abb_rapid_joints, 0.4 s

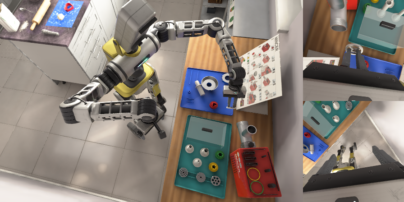R joints 149 42 -125 94 -49 97 -138, 404 -230 1259, 0 0 -100, 0 -100 0, 110. L joints 95 45 -104 80 -78 53 -27, 589 210 1010, 33 -33 -88, -83 -55 -11, 17. Torso joints 475. Base. Camera 627 -367 2076, -35 25 -90, 73 68 -9
T_ROB_R: MoveAbsJ [148.5,41.7,-124.9,94.2,-49.3,96.7,-138.3], vmax, fine, tool0;
T_ROB_R: g_MoveTo 110.0;
T_ROB_L: MoveAbsJ [95.0,45.3,-104.5,80.0,-78.0,52.6,-27.0], vmax, fine, tool0;
T_ROB_L: g_MoveTo 16.5;
Set_torso [474.6];
Set_base [0.0,0.0,0.0];

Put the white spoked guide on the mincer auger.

T_ROB_R: MoveAbsJ [148.6,41.7,-124.9,94.3,-49.3,96.7,-138.3], vmax, fine, tool0;
T_ROB_L: MoveAbsJ [81.6,38.4,-95.5,59.5,-67.1,41.2,-36.6], vmax, fine, tool0;
T_ROB_L: g_MoveTo 0.4;
